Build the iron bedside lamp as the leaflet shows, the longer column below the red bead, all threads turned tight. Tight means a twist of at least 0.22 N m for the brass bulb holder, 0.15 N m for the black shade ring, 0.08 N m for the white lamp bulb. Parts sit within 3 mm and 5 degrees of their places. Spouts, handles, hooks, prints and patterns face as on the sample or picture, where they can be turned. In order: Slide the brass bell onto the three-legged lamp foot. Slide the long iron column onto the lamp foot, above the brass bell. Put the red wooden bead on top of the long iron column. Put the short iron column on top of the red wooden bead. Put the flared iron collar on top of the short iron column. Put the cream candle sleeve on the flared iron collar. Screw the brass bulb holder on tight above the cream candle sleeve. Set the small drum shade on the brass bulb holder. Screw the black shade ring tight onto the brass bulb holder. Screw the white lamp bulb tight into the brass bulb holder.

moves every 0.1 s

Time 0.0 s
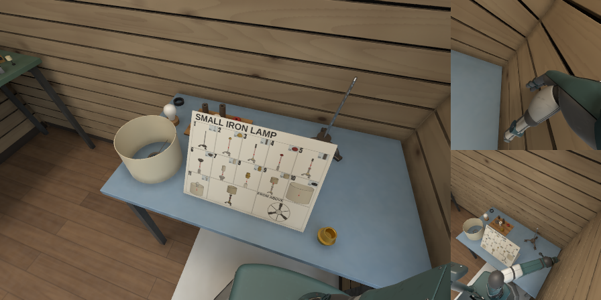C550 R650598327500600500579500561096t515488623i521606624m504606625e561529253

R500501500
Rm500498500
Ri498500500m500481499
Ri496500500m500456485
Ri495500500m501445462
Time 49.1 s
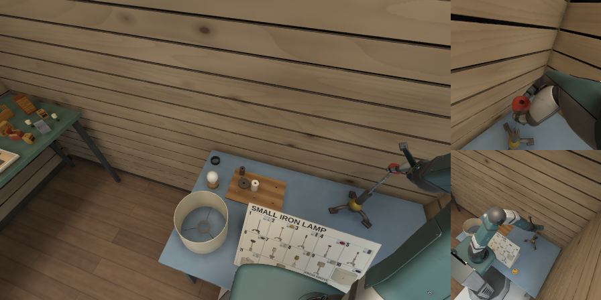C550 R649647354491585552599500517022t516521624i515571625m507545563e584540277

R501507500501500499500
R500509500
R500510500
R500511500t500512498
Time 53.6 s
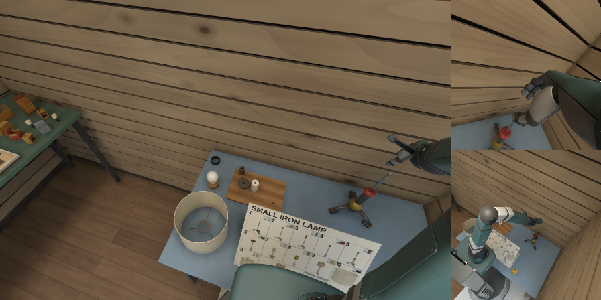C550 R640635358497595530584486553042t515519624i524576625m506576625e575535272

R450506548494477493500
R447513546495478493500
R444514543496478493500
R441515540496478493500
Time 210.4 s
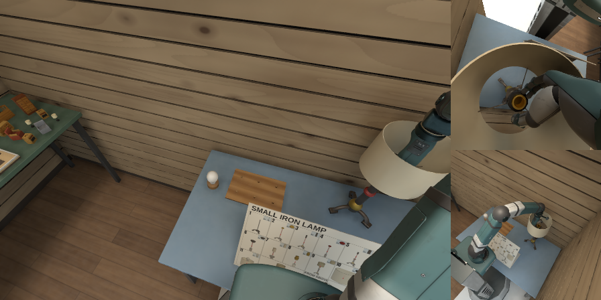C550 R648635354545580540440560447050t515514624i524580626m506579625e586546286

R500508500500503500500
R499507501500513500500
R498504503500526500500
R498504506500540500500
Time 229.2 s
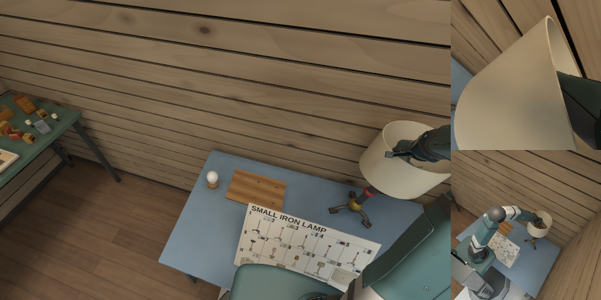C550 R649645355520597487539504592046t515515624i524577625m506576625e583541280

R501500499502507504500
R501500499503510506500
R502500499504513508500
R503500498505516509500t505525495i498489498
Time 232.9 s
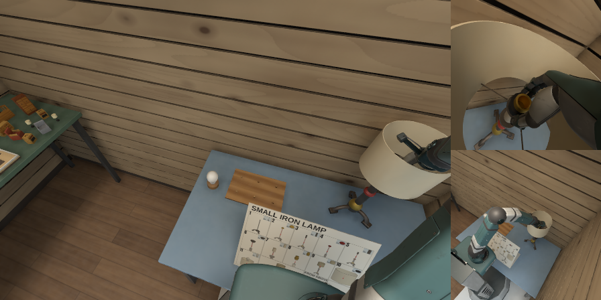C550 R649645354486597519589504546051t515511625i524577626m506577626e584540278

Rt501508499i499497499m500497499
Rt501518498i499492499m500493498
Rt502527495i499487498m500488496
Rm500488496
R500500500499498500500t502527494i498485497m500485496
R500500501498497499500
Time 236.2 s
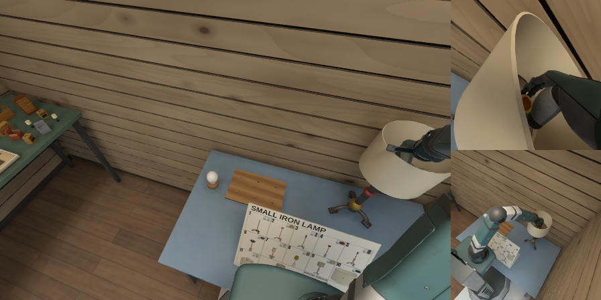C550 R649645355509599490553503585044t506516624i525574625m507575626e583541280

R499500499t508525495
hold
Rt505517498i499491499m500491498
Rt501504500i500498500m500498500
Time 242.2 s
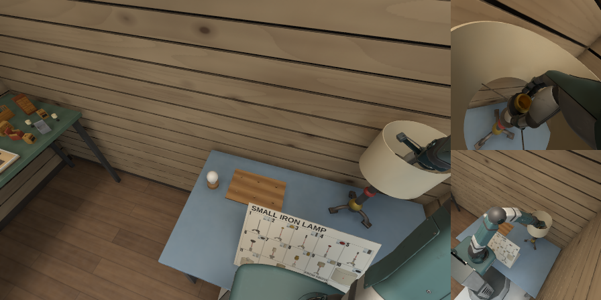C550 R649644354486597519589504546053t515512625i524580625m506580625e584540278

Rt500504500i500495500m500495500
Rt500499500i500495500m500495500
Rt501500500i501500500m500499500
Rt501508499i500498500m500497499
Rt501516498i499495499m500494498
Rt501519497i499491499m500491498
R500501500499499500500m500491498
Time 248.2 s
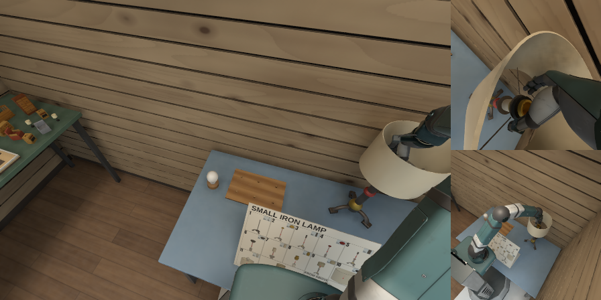C550 R646643357506594466530531590075t515502625i524592626m507592625e586546286

R495500504489493507500
R496501502493491503500
R497501500496490500500
R498500499498491499500
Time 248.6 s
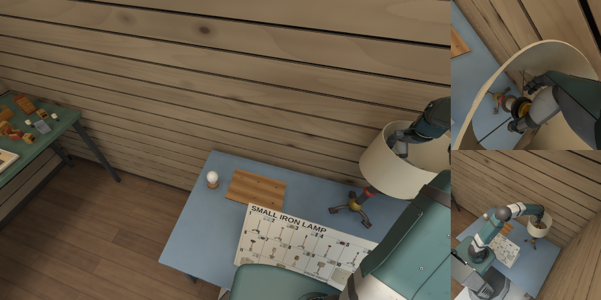C550 R644643357508590457516541590075t515502625i524592626m507592625e588549290

R499500499499493499500
R499501500500495499500
R499501500500496499500
hold
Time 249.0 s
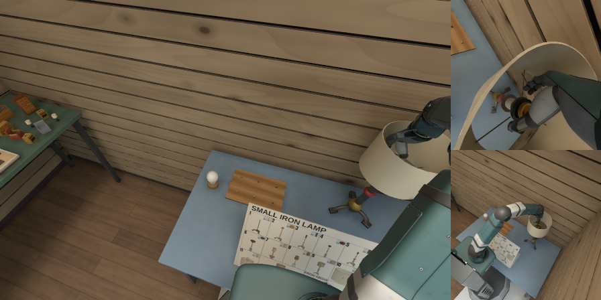C550 R644643357512590457510542590075t515502625i524592626m507592625e588549290

hold
hold
R500501499499497500500
R499501499499495499500
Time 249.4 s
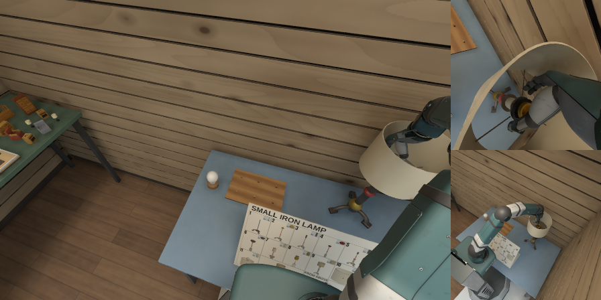C550 R644643357513589457509542590075t515502625i524592626m507592625e587549290

hold
hold
hold
R500501500501502500500t500503500i500496500m500495500
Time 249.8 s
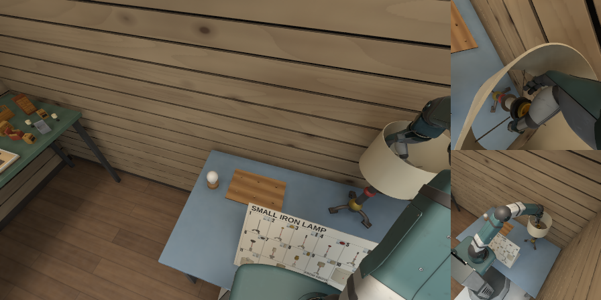C550 R644643357515589457507542590075t515502625i524592626m507592626e587548290

R501500500502505500500
R503500499504508499500t500503500i500496500m500495500
R505501499507511498500t500503500i500497500
R506502497513510493500t500502500i500499500
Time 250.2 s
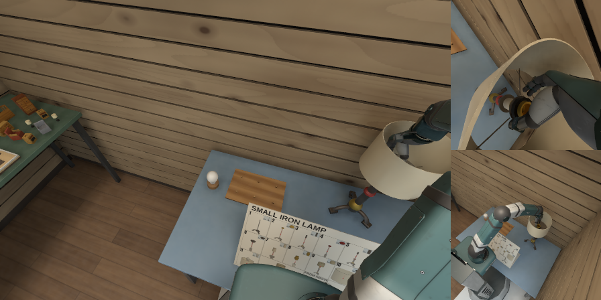C550 R645643357512592461518536591067t515505625i523587626m507587626e587547288

R506504495517507489500t500508500i500496500m500496499
R504504493516504488500t500501500i500499500m500499500
R504504495514503489500t500507500i500496500m500497500
R504504497510502492500t500498500i500501500m500502500
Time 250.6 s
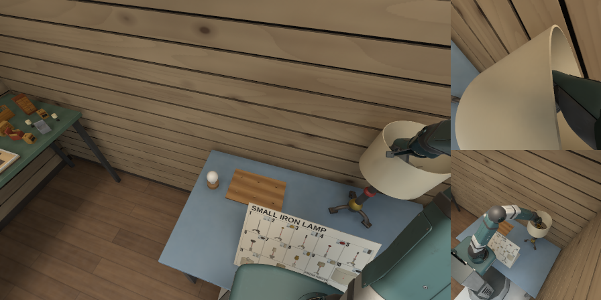C550 R648644355526595484529508595058t515511625i523584626m507584625e583541281

R502503497506501495500
hold
hold
hold
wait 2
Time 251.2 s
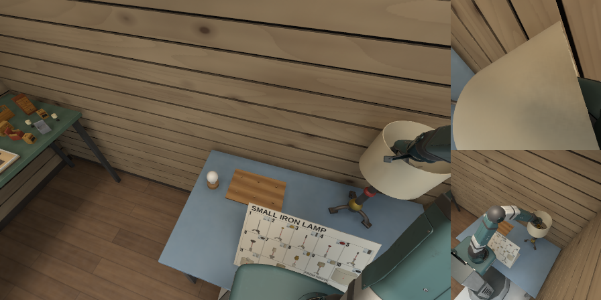C550 R648644355528595487530504595063t515508625i524586626m507586625e582540280

R500501500t500504500i500496500m500495500
hold
Ri500496500m500495500
Rt500503500i500495500m500495500
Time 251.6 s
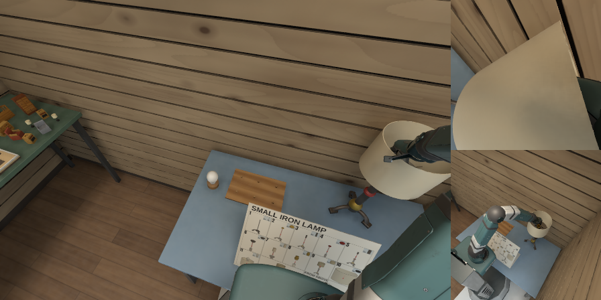C550 R648644355528595487530504595055t515511625i523582626m507581625e582540280

Rt500504500m500495500
Ri500495500m500495500
Rt500504500i500495500m500501500
Rt500502500i500499500m500499500
Rt501509499i500496499m500495499
Rt501516498i499493499m500491498
R500501500500501501500t501518497i499491499m500491498
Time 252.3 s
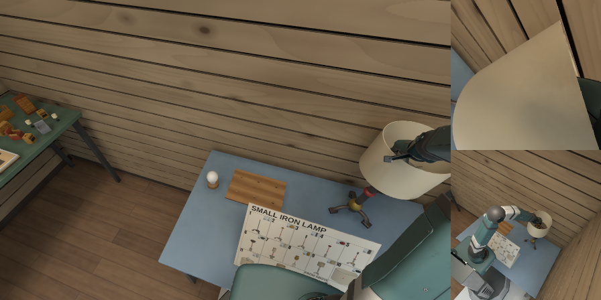C550 R648644355528595487530504595048t515515625i524578625m507578625e582540280

R501501500501502502500t501519497i499489499m499489498
R501501500502505504500
R502500500502509506500
R502500500504513509500t502519496i499490498
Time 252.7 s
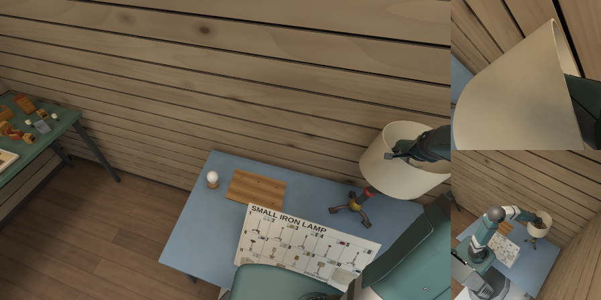C550 R649644355522597487537504593046t515515625i524577626m506576625e582541280

R503501499505516510500
R503501499506518511500
R502500499506519511500
R502500498507519510500
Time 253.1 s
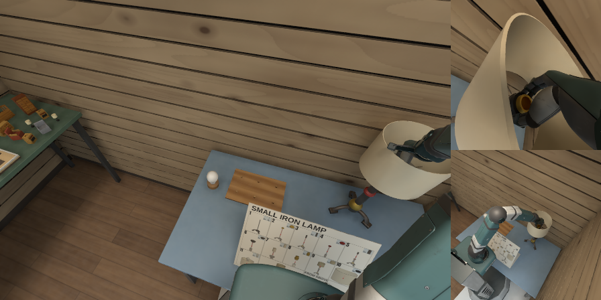C550 R649644355504600492559504580046t515515624i523576625m506576625e584541280

R502501498508519509500
R501501498509519508500
R501501498509519508500
R501501498509517507500
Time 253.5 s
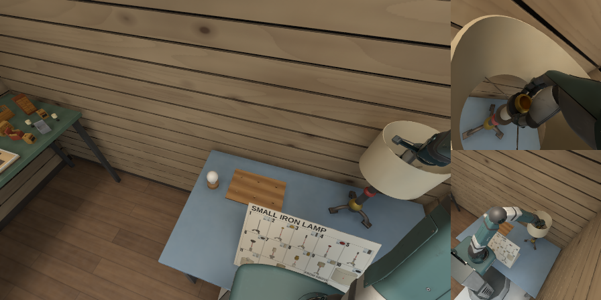C550 R649645355492600504577504564046t515515624i524576625m506576625e584541279

R500501498508515506500
R500501499507511505500
R500501499504507503500
R500501499502504502500
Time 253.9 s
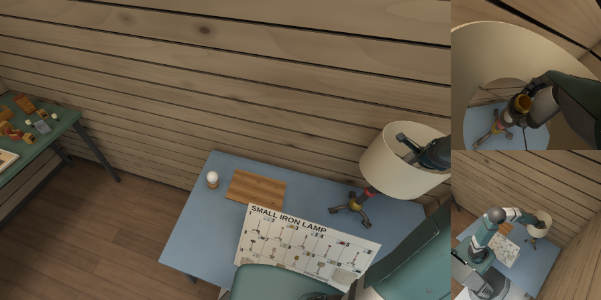C550 R649644355486597518588504548046t512515624i524576625m506576625e584540278

R500501499501502501500
hold
Rt506520497
hold
Rt503510499i499495499m500495499
Rt499500500i500499500m500499500
Rt500498500i500502500m500502500
Rt500496500i500504500m500504500
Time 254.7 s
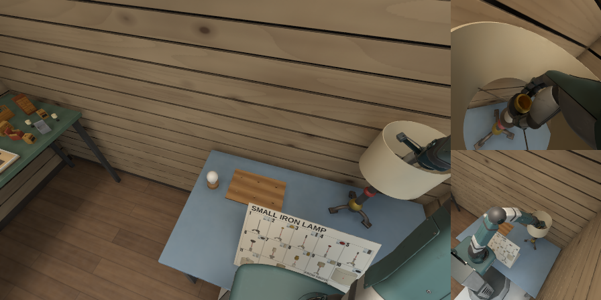C550 R649644354486597519589504546050t511513624i524578625m506578625e584540278

Rt501493500i500509500m500508500
Rt502495500m500507500
Rt503497500i500504500
Rt502500500m500501500
hold
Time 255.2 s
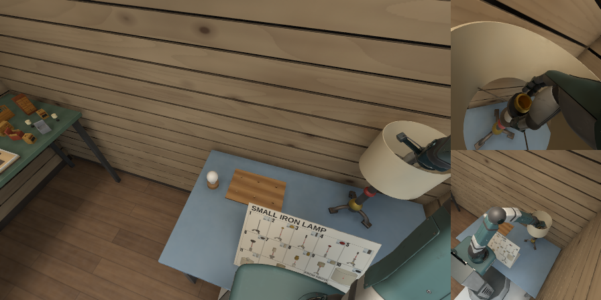C550 R649644354486597519589504546063t514508624i524585626m506585625e584540278

hold
R500501501498497499500t501500500
R499501501495492497500
R499501502491485494500
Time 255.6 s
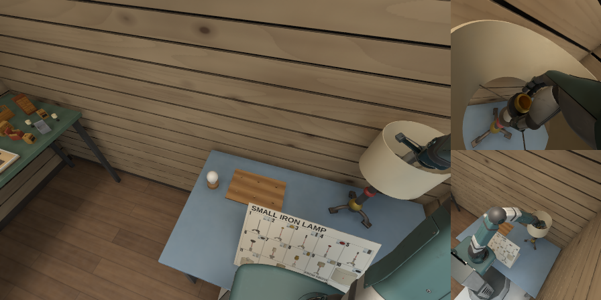C550 R649644354487598513585504553062t515508624i524585626m506585625e584541278

R498501502488478491500
R497500503486470487500
R496501503485466484500
R496501503487468483500
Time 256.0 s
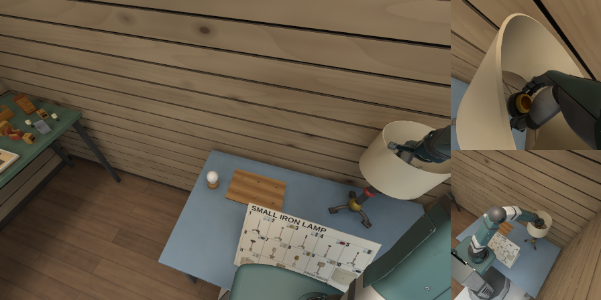C550 R649644355508599490554504584062t515508624i524585626m506585625e584541280

R497502502491474485500
R497501501494482488500
R498501500497489492500
R499501500499495496500
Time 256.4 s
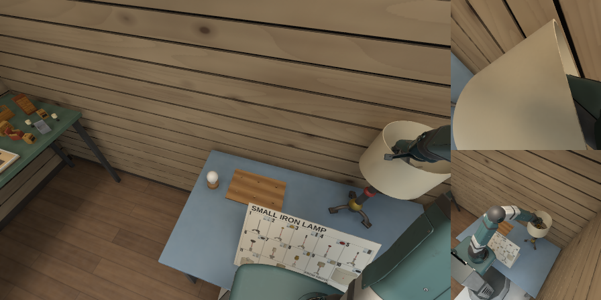C550 R649644355526596487533504594062t515508624i524585626m506585625e582541280

hold
hold
Rt500506500i500495500m500495500
hold
Rt500506500i500495500m500495500
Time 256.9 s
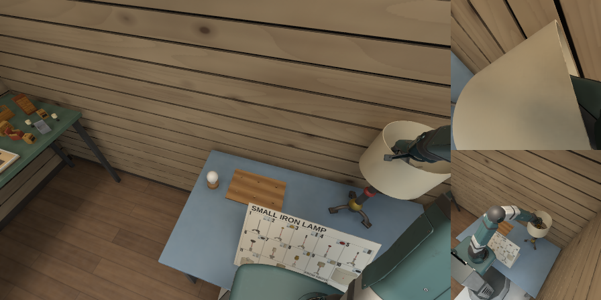C550 R648644355526596487533504594053t515513624i524581626m506581625e582540280

Rt500504500i500495500m500495500
Rt500504500i500495500m500495500
Rt500499500i500499500m500495500
Rt500508499i499496499m500497499
Rt501517498i499492499m500493498
Rt502525495i499488498m500490497
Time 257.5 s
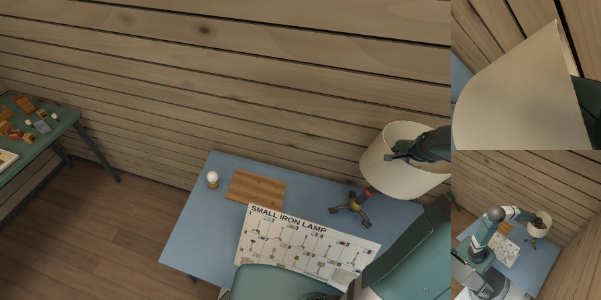C550 R649644355526596487533504594047t515516624i524578625m506577625e582541280

R500501500500501501500
R500501500500503503500t502524495i499487498m500488497
R501501500501506504500
R501501500502508506500
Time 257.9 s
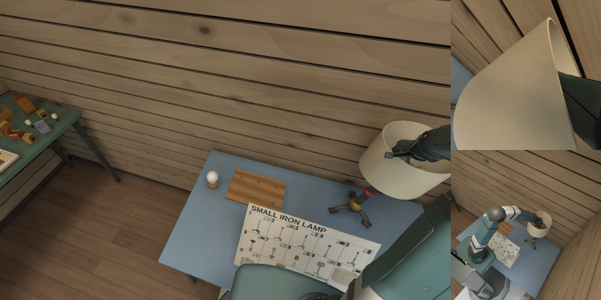C550 R648644355521597487539504592046t514516624i525577625m507577625e582541280

R502501499503512507500
R502501499505514509500
R502500499505516509500
R502500499506517509500
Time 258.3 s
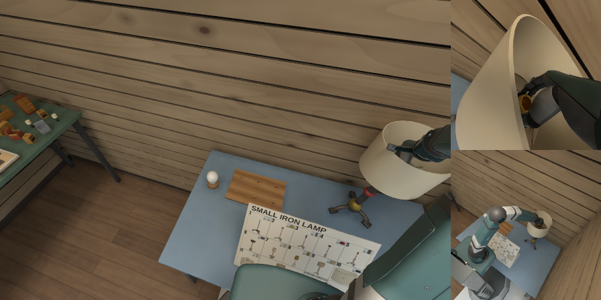C550 R649644355506599491557504582046t512516624i525577625m507577625e583541280

R502501498506517509500t506524495i498488498
R502501498506516508500
R502501498506513506500t509524495
R502501498505511505500
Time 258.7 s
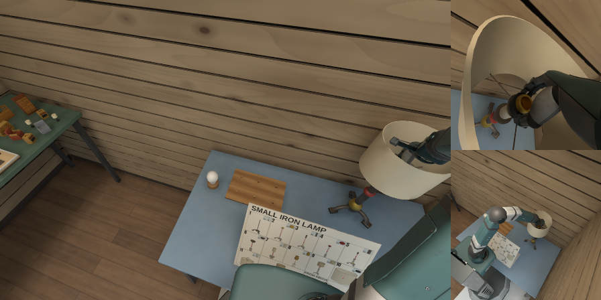C550 R649644355495600499571504570045t510516624i525576625m507577625e584541280

R502501498503508504500
R501501499502505503500t511524495m499488497
R501501499501503501500
Rt513525495
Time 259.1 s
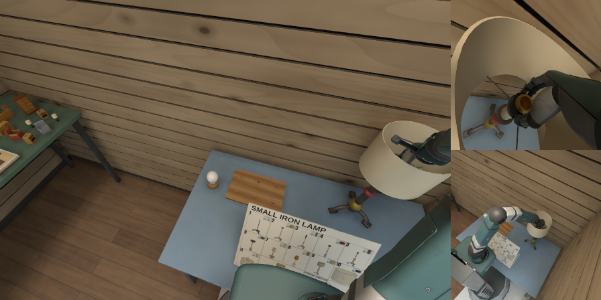C550 R649644355492600503576504565045t510516624i525576625m507577625e584541279

hold
hold
R501501499501502501500t514525495i497488498
R501501499502504502500
R501501498503506502500t515525495
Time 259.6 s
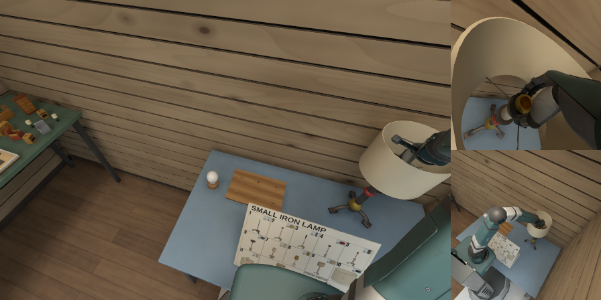C550 R649644355491599505578504563045t510516624i524576625m507577625e584541279

R502501498504508503500
R502501498504509503500t516525494m499488497
R502501498504508503500
R502501498503507503500
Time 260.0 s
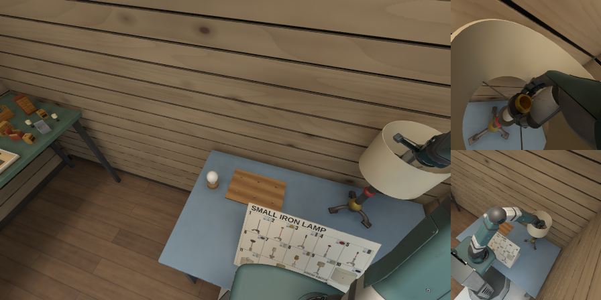C550 R649644355488599511583504555045t511516624i524576625m507577625e584541279

R502501498502505502500
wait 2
Rt509513499i499494499m499494499
Rt500499500i500499500m500499500
Rt500498500i500502500m500502500
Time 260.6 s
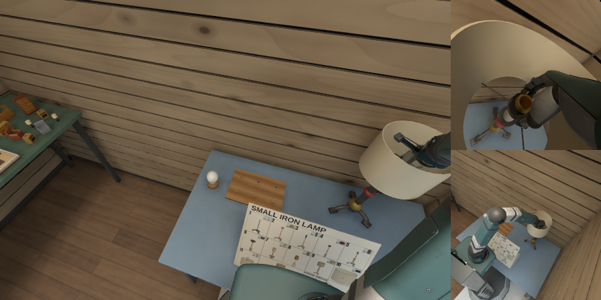C550 R649644355487598513585504553048t509515624i525577626m507578625e584541279

Rt501496500i500504500m500504500
Rt503492500i500509500m500509500
R501501499t504492500m500507500
Rt504496500i499504500m500503500
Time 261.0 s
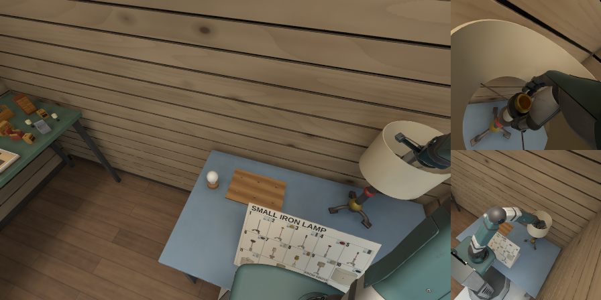C550 R649644354487598513585505552064t513507624i525585626m507586625e584541278

Rt503500500
hold
hold
R500496500t500495501i500505500m500505501
R500489500
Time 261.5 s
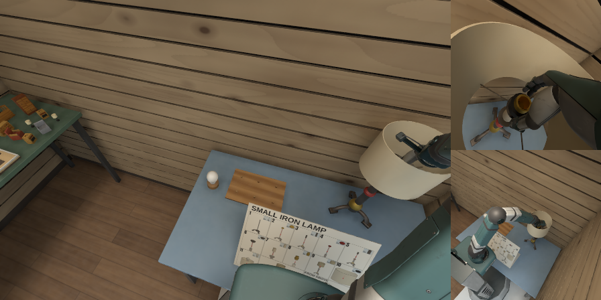C550 R649643354487598513585504552068t515505624i524588626m507588626e584540278

R499478499m500504500
R497469497501500500500
R493460494502501499500
R489454491503501499500
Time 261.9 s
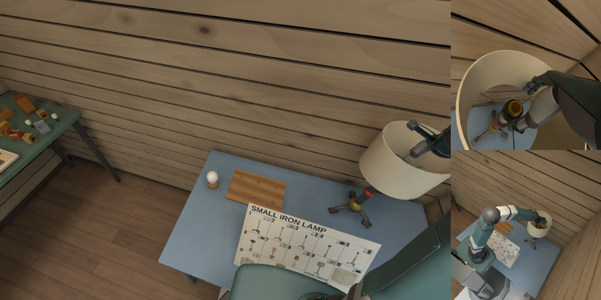C550 R647628353488598515586502552073t515503625i524590626m507591625e578536272

R485451489503500498500
R482451489502499498500
R477453492501496497500
R470458498499491496500
